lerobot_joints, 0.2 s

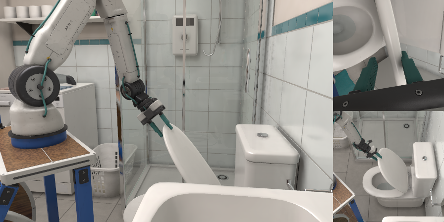R joints -5 28 138 75 -34 62, 698 -116 803, 38 -52 -77, 55 -54 64, 41. Camera 77 -977 1117, 58 79 -21, 81 -59 -1
{"j1.pos": -4.5, "j2.pos": 27.8, "j3.pos": 138.4, "j4.pos": 75.3, "j5.pos": -34.5, "j6.pos": 61.8, "grip.pos": 38}

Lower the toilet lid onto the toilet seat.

{"j1.pos": -9.3, "j2.pos": 32.4, "j3.pos": 141.5, "j4.pos": 68.8, "j5.pos": -37.8, "j6.pos": 75.0, "grip.pos": 37}
